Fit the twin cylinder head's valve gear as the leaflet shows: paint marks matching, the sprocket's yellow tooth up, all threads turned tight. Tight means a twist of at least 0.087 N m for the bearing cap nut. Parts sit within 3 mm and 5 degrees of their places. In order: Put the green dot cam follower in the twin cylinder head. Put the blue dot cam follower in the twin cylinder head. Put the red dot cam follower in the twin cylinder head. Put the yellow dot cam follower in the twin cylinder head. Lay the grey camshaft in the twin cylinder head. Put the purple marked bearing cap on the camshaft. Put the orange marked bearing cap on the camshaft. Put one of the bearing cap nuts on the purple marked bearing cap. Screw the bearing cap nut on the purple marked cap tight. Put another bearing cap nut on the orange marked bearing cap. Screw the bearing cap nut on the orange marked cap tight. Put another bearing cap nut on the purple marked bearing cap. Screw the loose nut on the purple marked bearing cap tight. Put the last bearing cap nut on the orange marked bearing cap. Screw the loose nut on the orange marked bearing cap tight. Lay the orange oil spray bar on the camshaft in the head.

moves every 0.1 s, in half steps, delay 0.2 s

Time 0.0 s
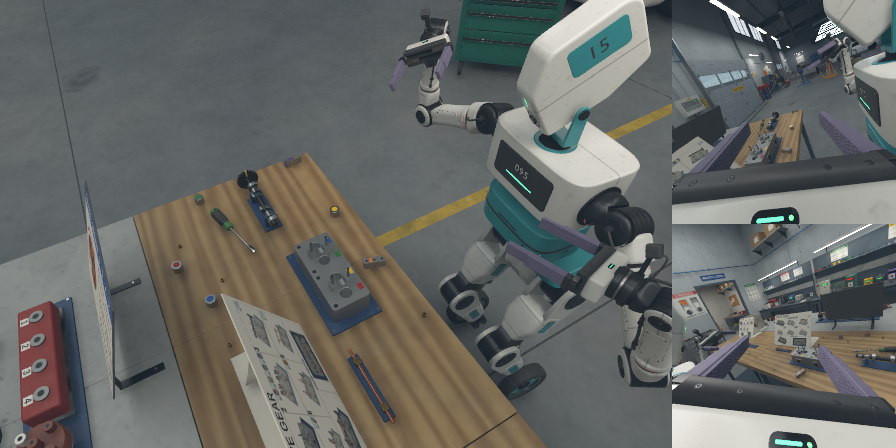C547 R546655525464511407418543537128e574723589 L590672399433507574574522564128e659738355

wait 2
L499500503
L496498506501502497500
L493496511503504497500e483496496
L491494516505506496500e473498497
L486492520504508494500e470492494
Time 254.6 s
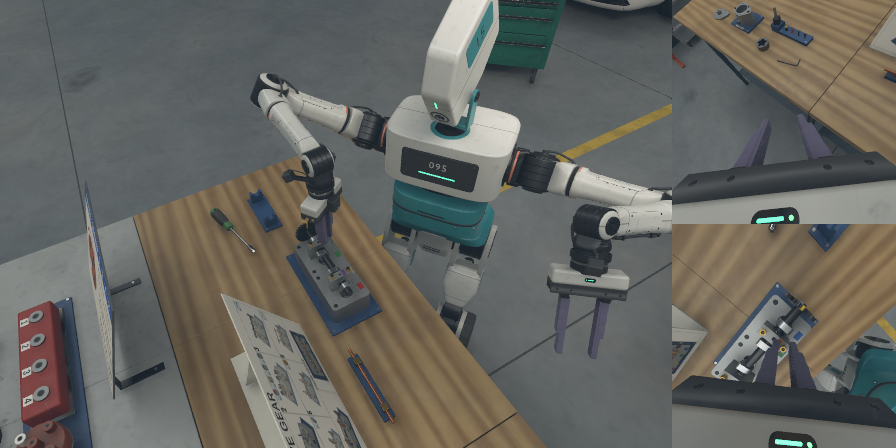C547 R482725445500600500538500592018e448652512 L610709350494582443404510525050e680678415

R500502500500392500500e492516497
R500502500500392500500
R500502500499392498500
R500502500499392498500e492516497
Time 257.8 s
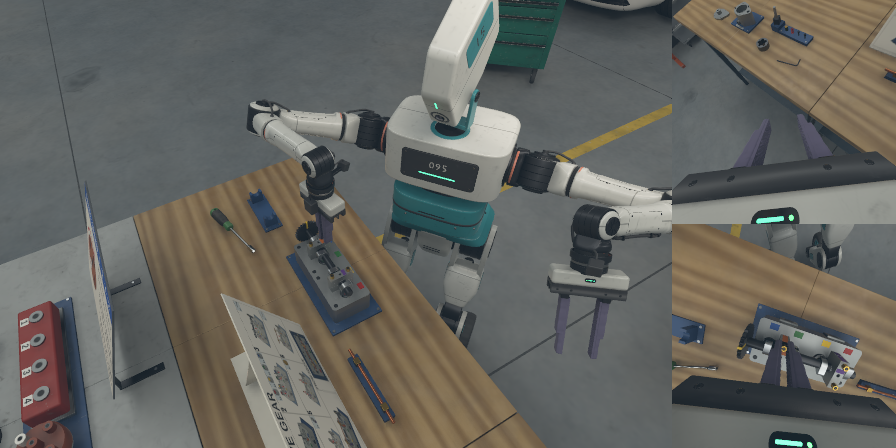C547 R482725445500600500555500416009e441669507 L610709350494582443404509525050e680678415

R499502503500610500500
R499502503500610500500
R499502503502610499500e504486505
R499502503502610499500
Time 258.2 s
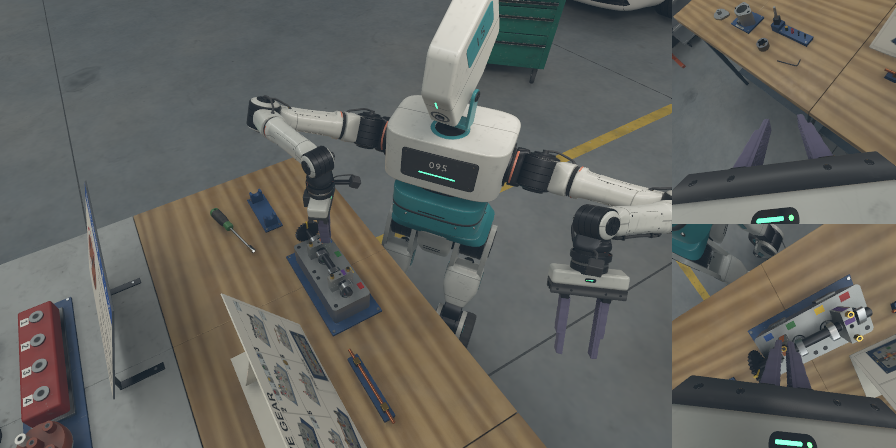C547 R482725445500600500475500403009e442666508 L610709350494582443404509525050e680678415

R499502503502610499500
R499502503502610499500
R499502503503610501500e506482504
R499504503503608501500
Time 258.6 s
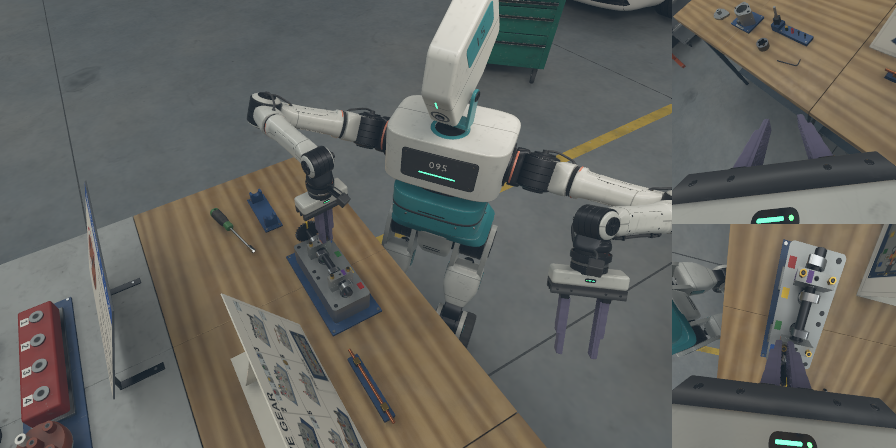C547 R482725445500600500411500454009e443664509 L610709350494582443404509525050e680678415

R499504503502608499500
R499504503500610500500e507484506
R499504503502610499500
R501504502502610499500
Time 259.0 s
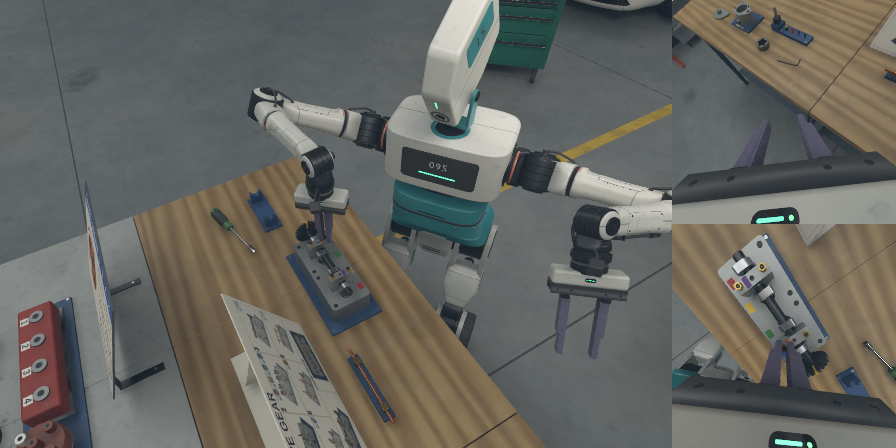C547 R482725445500600500406500535009e444661510 L610709350494582443404509525050e680678415

R501504502502610499500e508482503
R501504502502610499500
R501504502502610499500
R501504502502608499500e510480505
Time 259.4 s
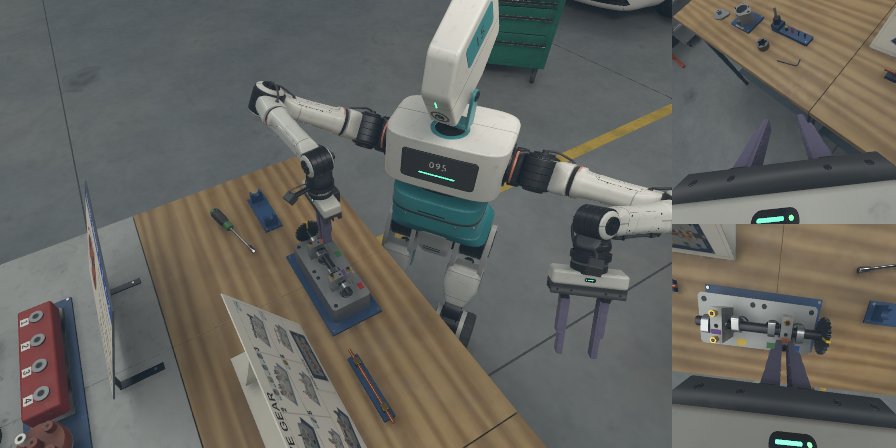C547 R482725445500600500464500593009e445657511 L610709350494582443404509525050e680678415

R501504502502608499500
R501504502502610499500
R501504502500586500500
R501504502500542500500
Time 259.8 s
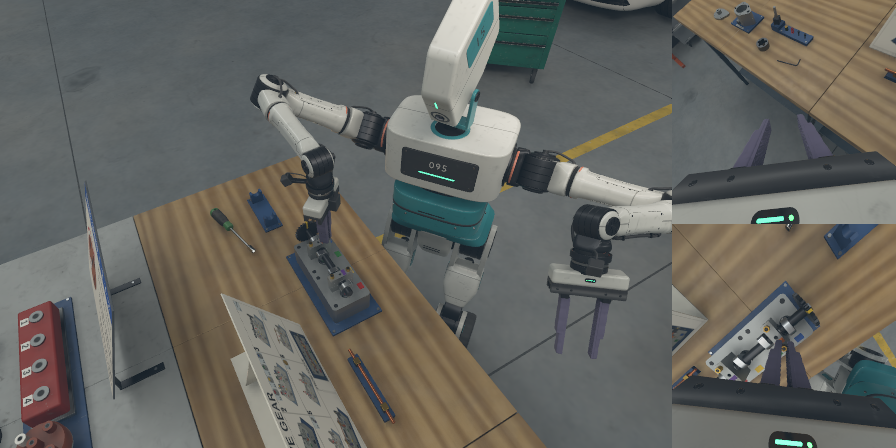C547 R482725445500600500544500590009e448652512 L610709350494582443404509525050e680678415

R501504502502512499500
hold
hold
R501504502500500500516
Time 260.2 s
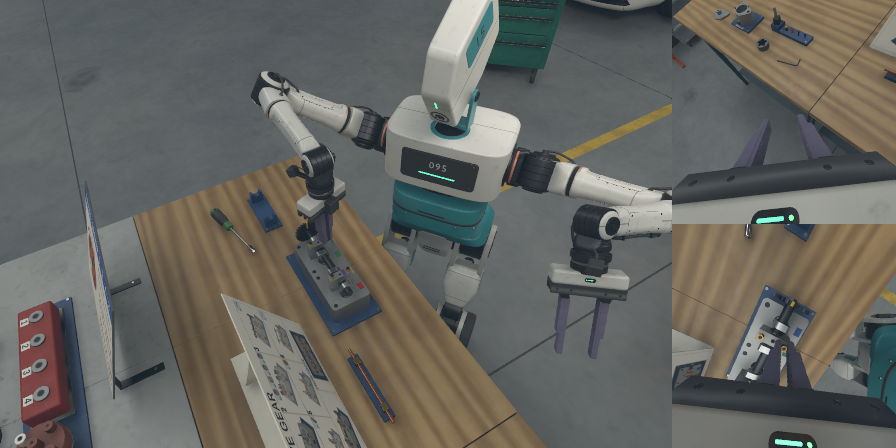C547 R482725445500600500567500574010e449651512 L610709350494582443404509525050e680678415

hold
hold
hold
hold
hold
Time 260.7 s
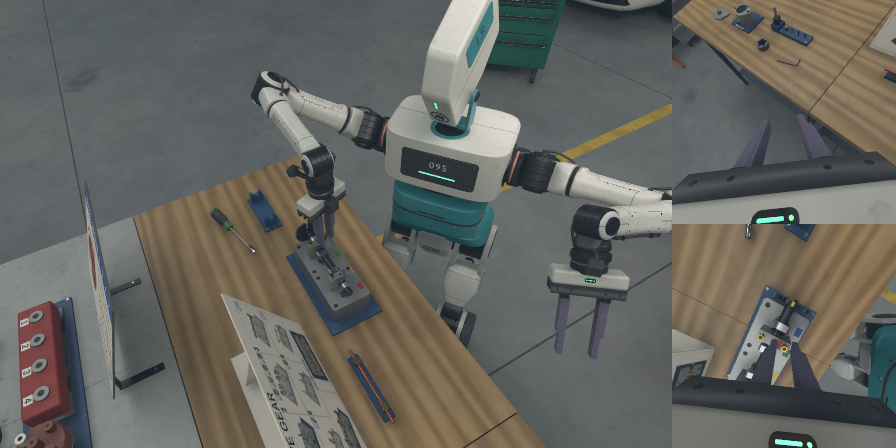C547 R482725445500600499567501574025e449651512 L610709350494582443404510525050e680678415

R501486502
R501470497
R506458483499488498500
R511456466497472499514
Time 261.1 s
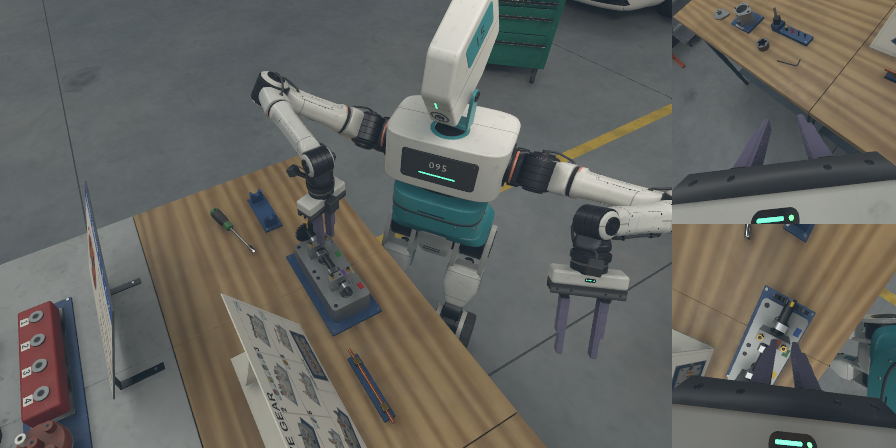C547 R482724445500600500567500574026e449650512 L610709350494582443404510525050e680678415

R516470447494456502500e518482463
R521488432493446503500e520488450
R523496425490440502500e516498445
R522498423490438502500
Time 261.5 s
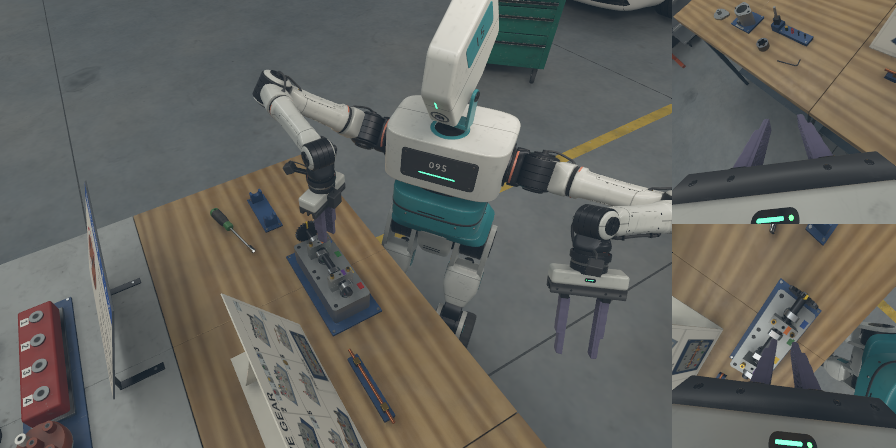C547 R484716438500600498551502586032e452647507 L610709350494582443404510525050e680678415

R523498425489440504500
R523498425489440506500
R523496425489440506500
R523498425489440506500
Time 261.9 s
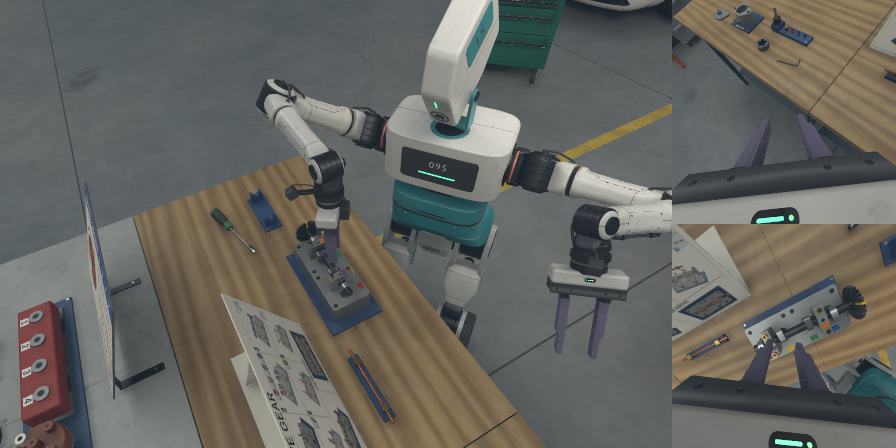C547 R489715421500600491507509599040e455648494 L610709350494582443404510525050e680678415

R521500426490440508500
R521500426489440511500
R523506425489440511500
R523512425489440511500
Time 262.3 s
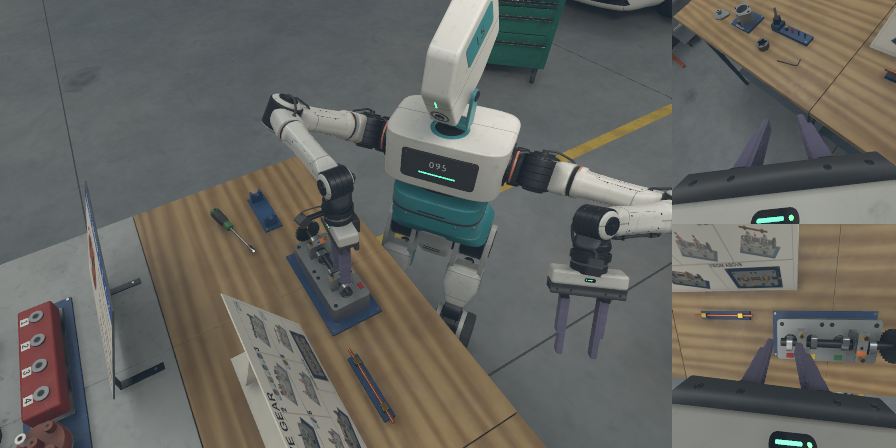C547 R494715404500599485460514591040e460650482 L610709350494582443404510525050e680678415

R522518428490440512500
R521526430488440513500
R519532433488440513500
R518536435489442515500e527526464
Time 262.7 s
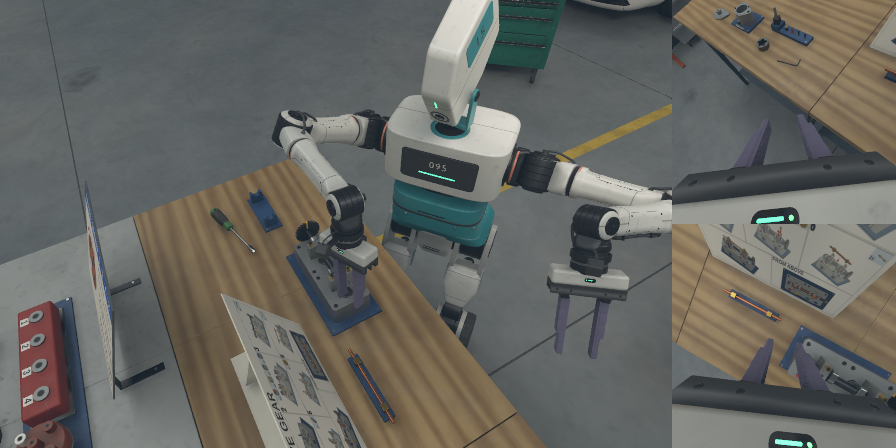C547 R499717388500598479423514562040e467655470 L610709350494582443404510525050e680678415

R519540437489442517500e532524465
R519542437489442517500
R519542437489442517500
R519542437488442519500
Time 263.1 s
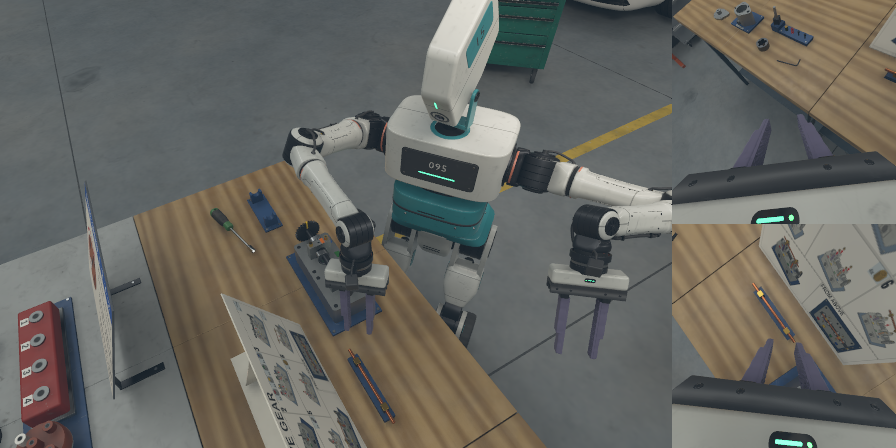C547 R503725373500596472402506520040e473662461 L610709350494582443404510525050e680678415

R518544440489442521500
R517544444489444521500
R512546457491456516500
R507544474493470511500
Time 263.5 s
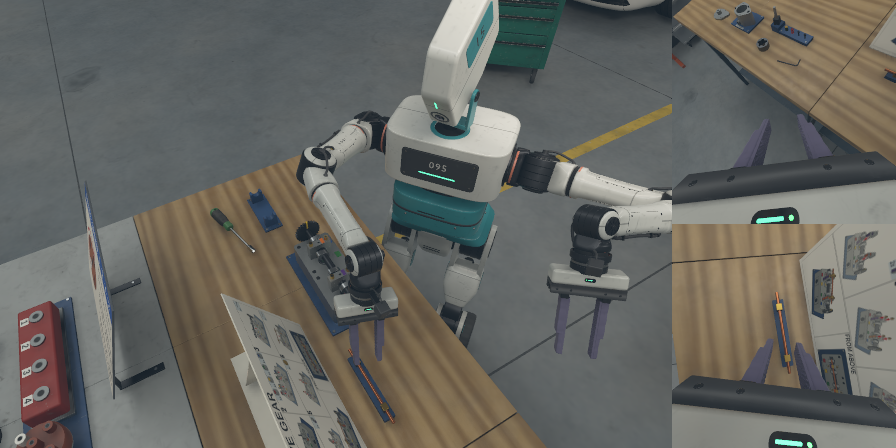C547 R507735359501594466404492475040e481671453 L610709350494582443404510525050e680678415

R503526486496486506500
R500508496
R500500500498500501500
hold
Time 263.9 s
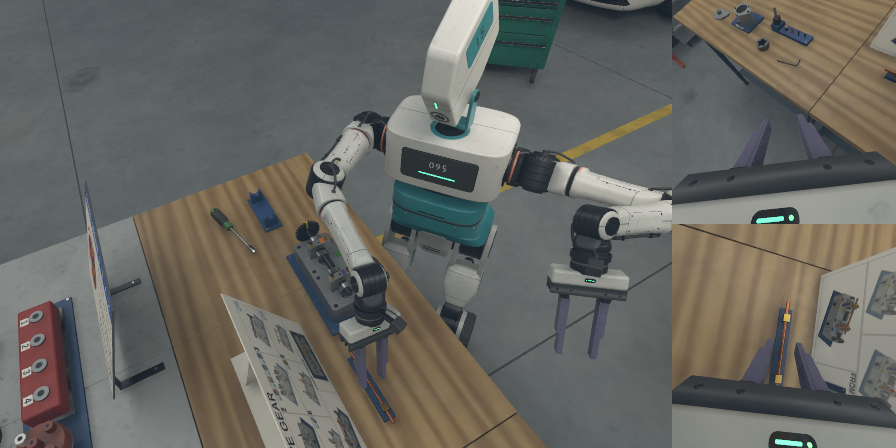C547 R509743352501593462414482453040e485677449 L610709350494582443404510525050e680678415

hold
R497514499500500500500
R497528497
R497532497
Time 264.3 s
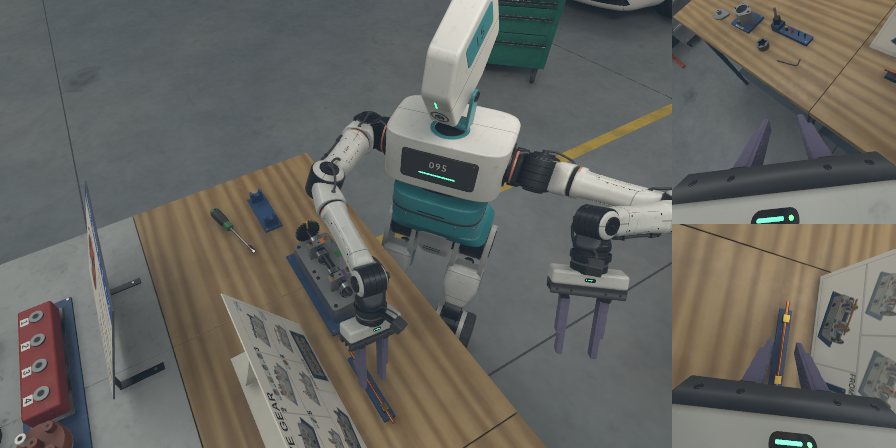C547 R509743352501592461414481453040e485677450 L610709350494582443404510525050e680678415

R499526498
hold
R500504500
R500500500
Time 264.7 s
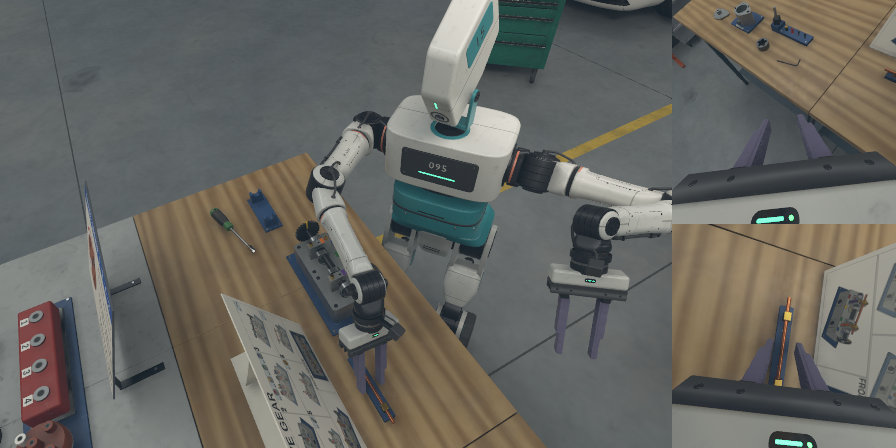C547 R508749352501592462414481453040e485680449 L610709350494582443404509525050e680678415

hold
R500500500500500500460
hold
hold
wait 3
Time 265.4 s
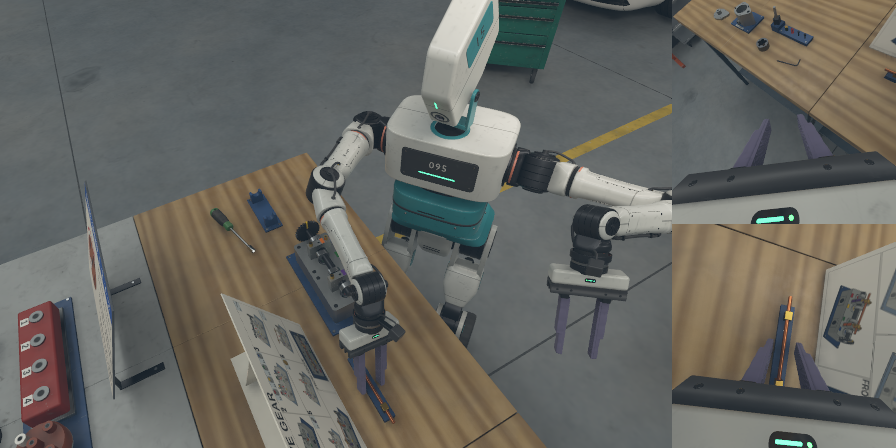C547 R508750352501592462414481453032e485681449 L610709350494582443404509525050e680678415

R481496490497500503500
hold
hold
hold
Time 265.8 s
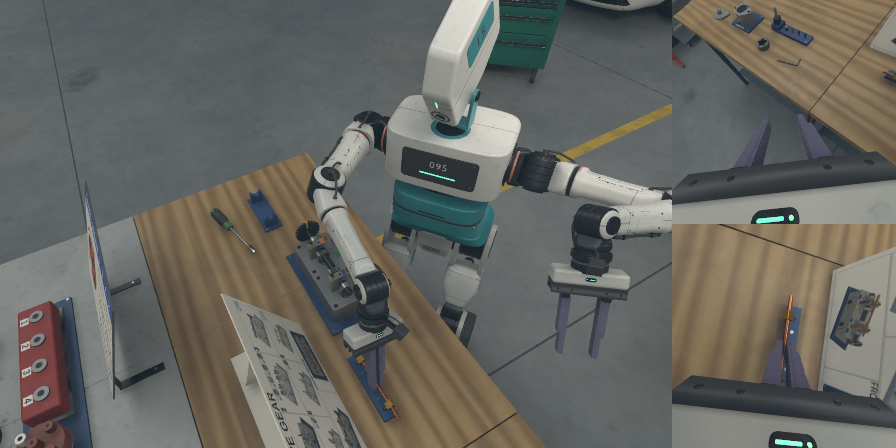C547 R511751353502593463414483452007e485681449 L610709350494582443404509525050e680678416

R479478489
R478456491
R486432509
R494420530
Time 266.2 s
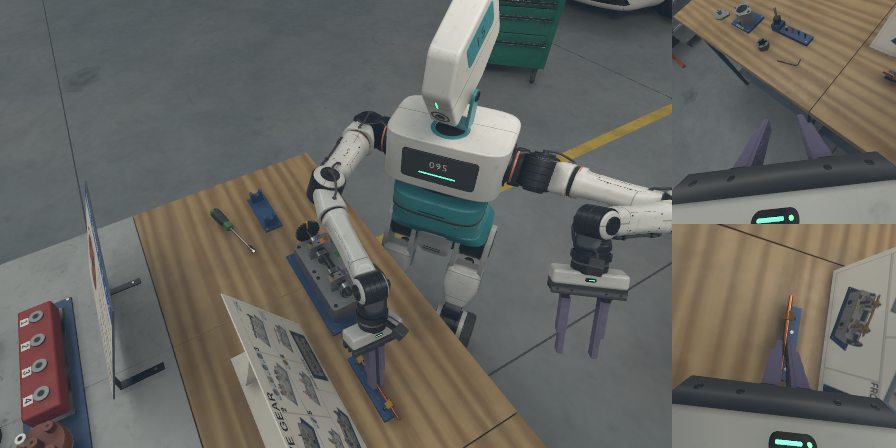C547 R510749352502593462414482452007e485680449 L610709350494582443404509525050e680678415

R487412544
R483412551500500500500
R481414558
R480420565
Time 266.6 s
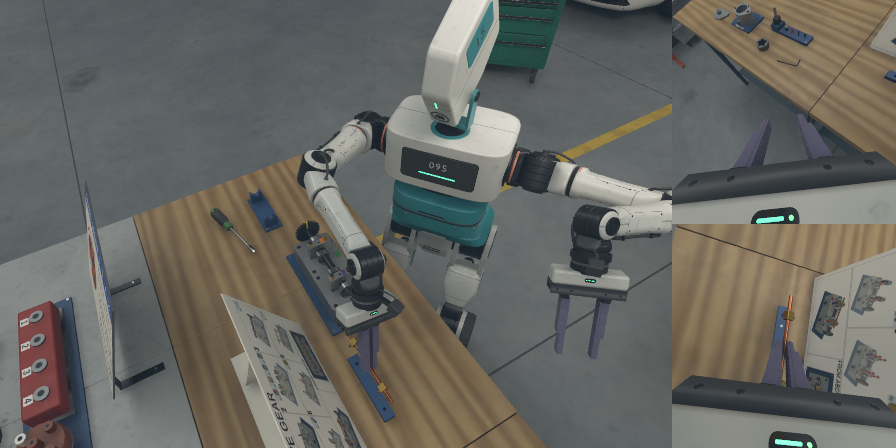C547 R507732358500592461414480453007e479670454 L610709350494582443404509525050e680678415

R475434576501502502500
R471452586e447460569
R468474596e441474576
R465492601e439488581
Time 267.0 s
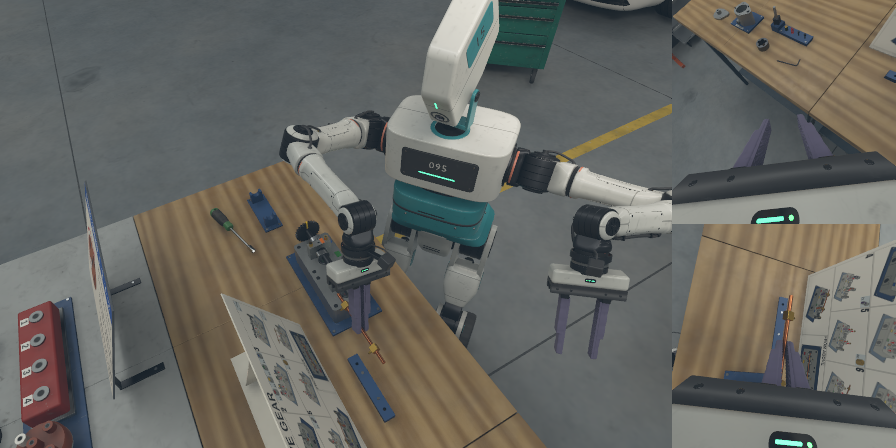C547 R502715372499592460414479454007e468659466 L610709350493582443404509525050e680678415

R464500601
R463502600
R465504601
R465506601
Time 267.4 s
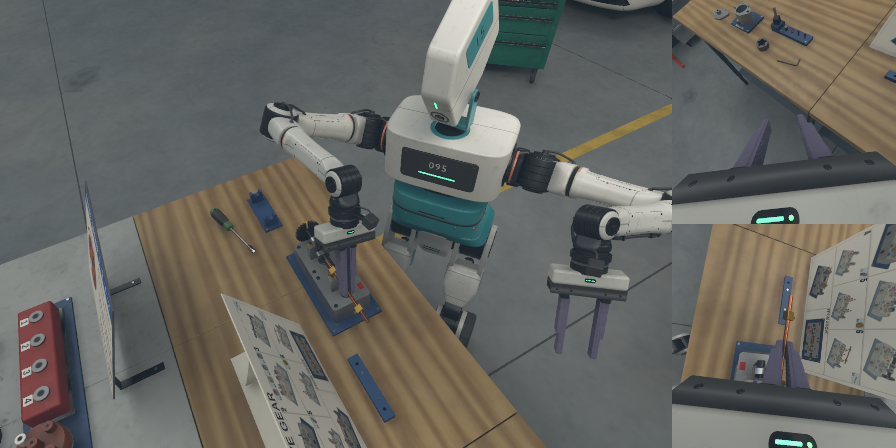C547 R495711394499591459414478454007e455656485 L610709350493582443404509525050e680678415

R463506600501500502500
R465512594
R476528567
R484540538e488520537
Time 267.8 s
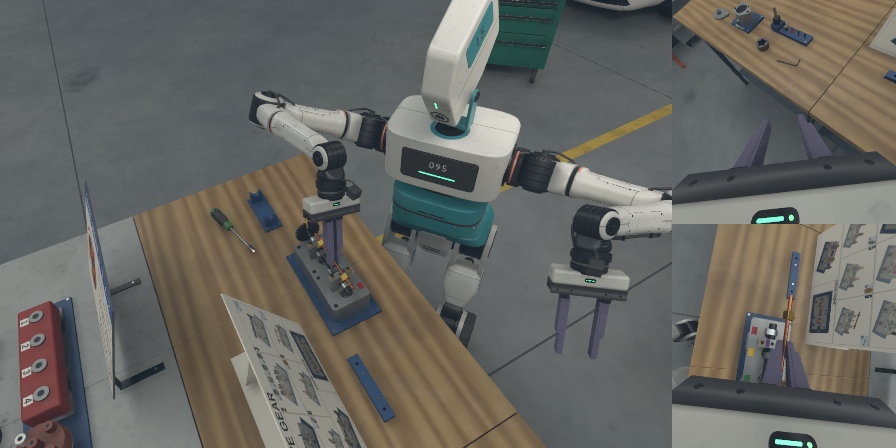C547 R487712417498591459414478454007e445660505 L610709350493582443404509525050e680678415

R493530515
hold
hold
hold
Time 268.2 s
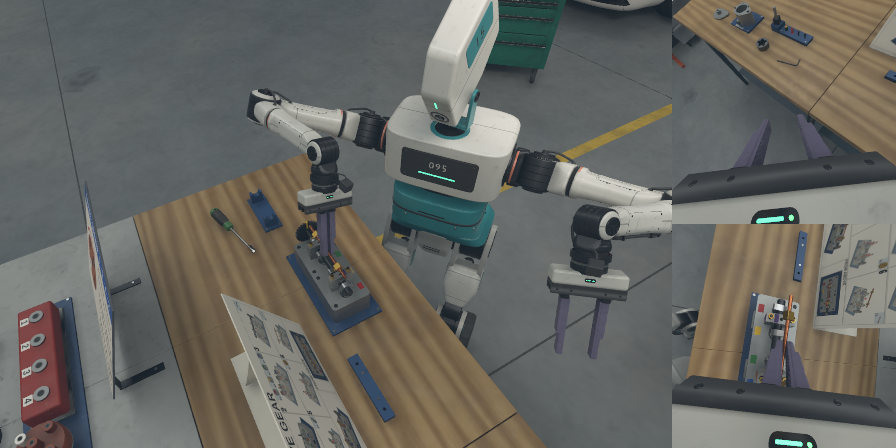C547 R484719427498591460414478454007e442664515 L610709350494582443404509525050e680678415

R506504504
R509510507
R506514504
R503518501
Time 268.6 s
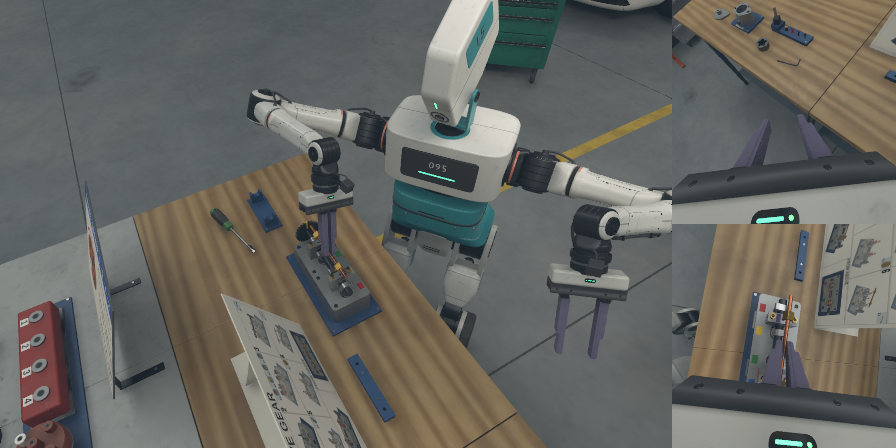C547 R485720427498592460414478454007e442664515 L610709350494582443404510525050e680678415

R500514500
hold
hold
hold
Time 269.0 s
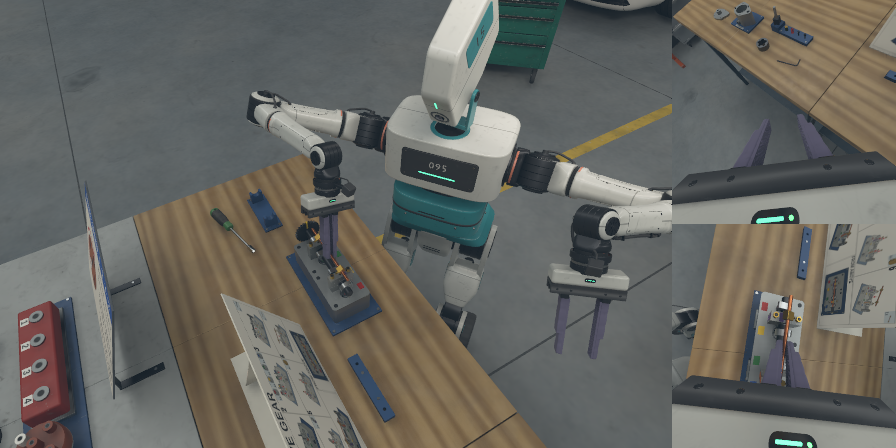C547 R485723427498592460414478454007e441666515 L610709350494582443404510525050e680678415

R500506500
R500510500
R500508500
hold
hold
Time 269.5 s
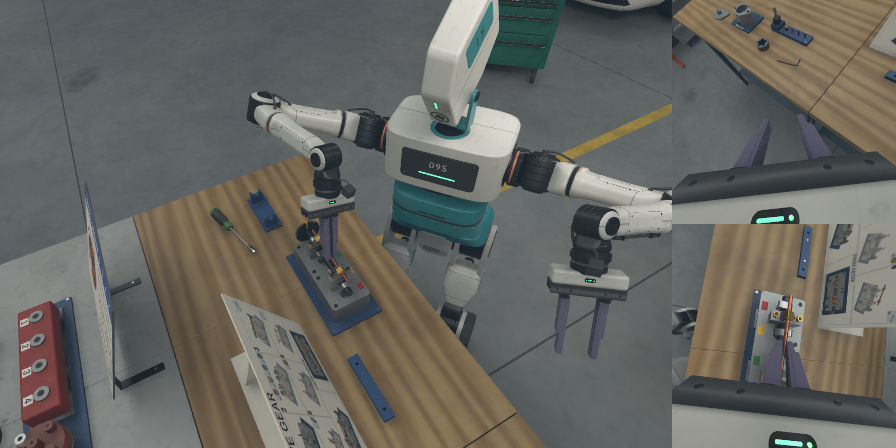C547 R485724427498592460414478454007e441666515 L610709350494582443404510525050e680678415

hold
R500500500500500500515
hold
hold
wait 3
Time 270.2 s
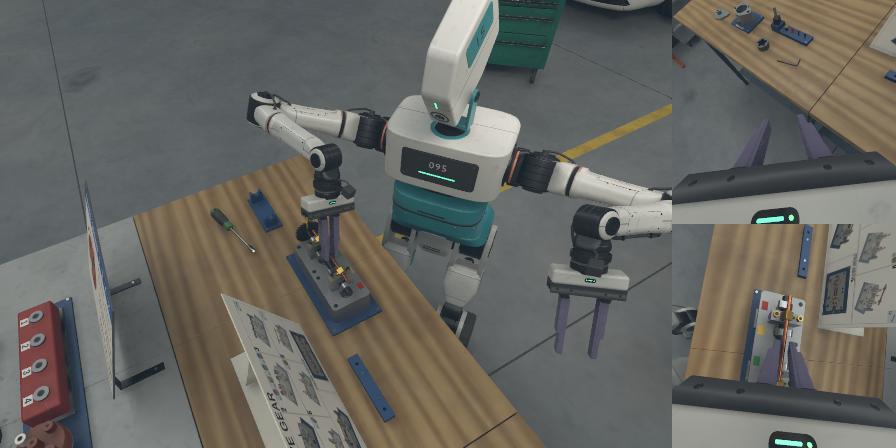C547 R485724427498592460414478454022e441666514 L610709350494582443404510525050e680678415

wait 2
R500500500499502509504
R499500503496504519500
R501500502497506525500
R501500502495508527500
